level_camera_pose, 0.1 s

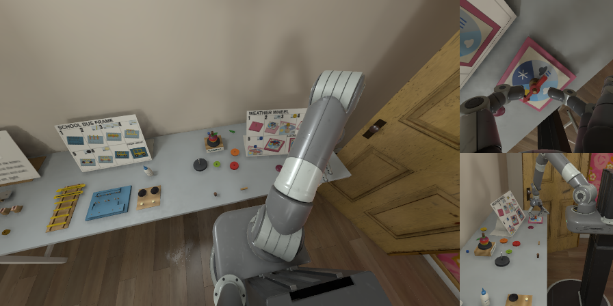R 475 807 489, 0 100 0, 73 0 -68, 41, tips 0 -33 158, 30 125 157, 0 31 161, -30 124 158. Base. Camera 1706, 0 81 58, 100 0 0
R619702372500600500573500432041t500500500i500500500m500500500r500500500 B500500500

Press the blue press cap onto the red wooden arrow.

R619699372500600500573500432041i500500499r500501499
